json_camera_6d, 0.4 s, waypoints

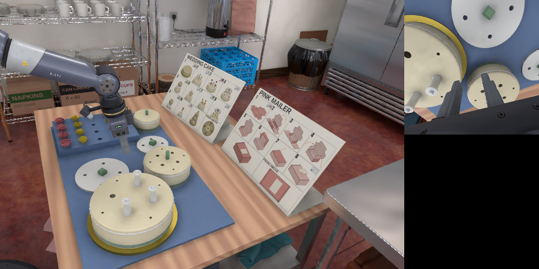R -241 35 942, 9 81 58, -32 -53 79, 35. Base. Camera 1502, 9 -84 -53
{"arm": {"position": [-0.241, 0.035, 0.942], "rotation": [-0.942, 0.259, -0.211, -0.322, -0.528, 0.786], "gripper": 0.035}, "base": [0.000, 0.000, 0.000]}

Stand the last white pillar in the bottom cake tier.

{"arm": {"position": [-0.324, -0.031, 1.056], "rotation": [-0.803, 0.410, -0.432, -0.593, -0.478, 0.648], "gripper": 0.035}, "base": [0.000, 0.000, 0.000]}
